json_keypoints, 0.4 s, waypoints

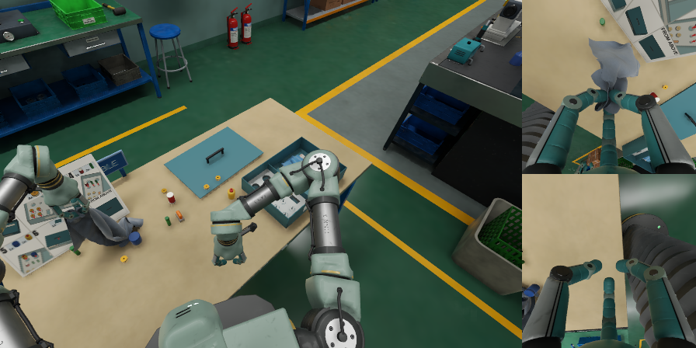R 364 -91 209, 1 0 -100, -98 22 -1, 25, tips 0 -20 147, 17 10 146, -17 10 146. L 626 334 299, 1 -1 -100, 98 20 1, 2, tips 0 8 146, 8 -6 146, -8 -5 147. Base. Camera 14 -30 1062, 59 -25 -77, -33 -94 5
{"right": {"points": [363.4, -90.7, 329.3, 385.9, -95.8, 209.5, 342.4, -85.9, 209.2], "thumb": [0.0, -20.5, 146.7], "index": [17.5, 10.3, 146.3], "middle": [-17.2, 10.3, 146.5]}, "left": {"points": [625.2, 335.6, 419.0, 637.1, 336.6, 299.0, 615.1, 332.2, 298.9], "thumb": [0.0, 8.3, 146.0], "index": [7.7, -6.2, 145.5], "middle": [-8.1, -4.9, 146.7]}, "base": [0.0, 0.0, 0.000]}

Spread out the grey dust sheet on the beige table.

{"right": {"points": [363.6, -90.4, 329.2, 386.3, -95.4, 209.4, 342.5, -85.5, 209.1], "thumb": [0.0, -21.2, 146.7], "index": [17.6, 10.2, 146.3], "middle": [-17.2, 10.4, 146.5]}, "left": {"points": [627.8, 334.2, 438.5, 655.2, 337.6, 318.4, 600.8, 326.8, 318.5], "thumb": [0.0, -19.1, 126.2], "index": [-24.1, 14.2, 115.5], "middle": [26.1, 15.2, 114.3]}, "base": [-0.1, 0.4, 0.000]}
